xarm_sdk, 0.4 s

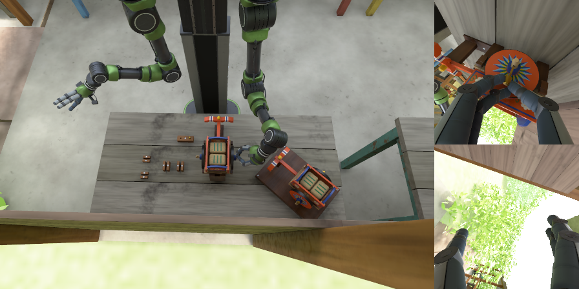R 323 -647 270, 70 -71 -10, 35 21 91, 126, tips 0 -75 146, 12 74 147, -12 74 147. L 506 183 151, -22 -64 -74, 94 6 -33, 0, tips 0 10 145, 12 -10 147, -12 1 143. Base. Camera 882 108 1302, -35 -3 -94, -3 100 -2
right.set_servo_cartesian([323.2, -647.4, 269.5, 96.2, 23.3, 46.8])
right.set_gripper_position(850)
right.move_thumb(0.0, -74.7, 145.8)
right.move_index(11.5, 74.4, 146.8)
right.move_middle(-11.5, 73.8, 146.8)
left.set_servo_cartesian([506.1, 182.9, 151.5, -155.7, 36.1, 108.7])
left.set_gripper_position(0)
left.move_thumb(0.0, 10.5, 144.6)
left.move_index(11.5, -10.2, 146.9)
left.move_middle(-11.5, 1.1, 143.2)
base.move(0.0, 0.0, 0.0)

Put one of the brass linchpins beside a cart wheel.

right.set_servo_cartesian([323.1, -647.2, 269.7, 96.2, 23.3, 46.8])
right.move_thumb(0.0, -74.4, 145.9)
right.move_index(11.5, 74.5, 146.0)
right.move_middle(-11.5, 73.9, 146.7)
left.set_servo_cartesian([505.9, 178.7, 143.4, -155.7, 36.0, 108.7])
left.move_thumb(0.0, 3.9, 142.2)
left.move_index(11.5, 3.6, 140.9)
left.move_middle(-11.5, 0.6, 143.5)
base.move(-0.1, -0.2, 0.0)
